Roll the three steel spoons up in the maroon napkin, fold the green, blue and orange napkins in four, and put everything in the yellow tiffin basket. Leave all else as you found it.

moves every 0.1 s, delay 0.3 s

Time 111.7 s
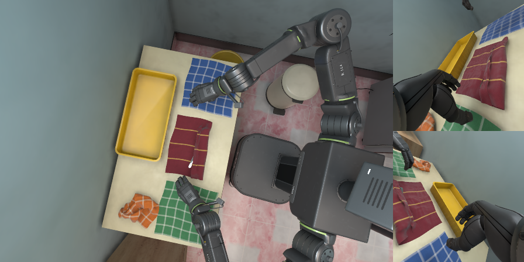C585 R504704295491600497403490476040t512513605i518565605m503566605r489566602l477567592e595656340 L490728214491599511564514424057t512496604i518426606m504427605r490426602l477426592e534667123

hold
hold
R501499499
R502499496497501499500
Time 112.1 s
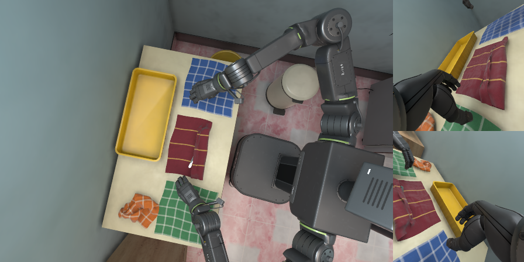C585 R504704298491600497404491474040t512513605i518565605m503566605r489566602l477567592e596656341 L490728214491599511564514424057t512496604i518426606m504427605r490426602l477426592e534667124

R503498490491504498500
R504496482482507496500e500500500
R505493474473510494500e500502501
R506489467464513492500e500503501
R506483462456517488500e501507503
R506476460448520484500e501508503
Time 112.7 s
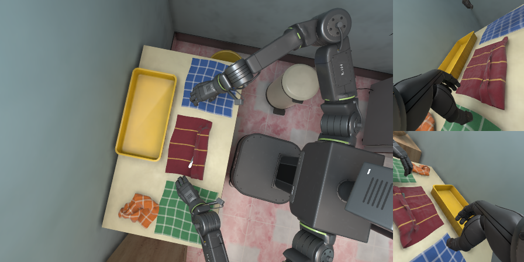C585 R504703294494599486403491479040t512513605i518565605m503566605r489566602l477567592e596657341 L490728214491599511564514424057t512496604i518426606m504427605r490426602l477426592e534667124

R504467460441524480500e501511504
R500459464434527475500e502510504
R496451471428530470500e502511504
R491446482422532464500e502512504
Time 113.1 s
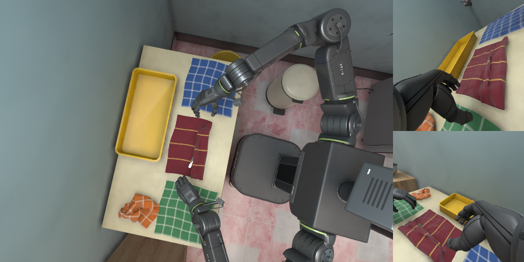C585 R506697280499581441400500501040t512513605i518565605m503566605r489566602l477567592e596658342 L490728214491599511564514424057t512496604i518426606m504427605r490426602l477426592e534667124

R485445496417533458500e503513505
R480449512413533453500e503514505
R476458527410533448500e504514505
R474472540407532444500e505515505
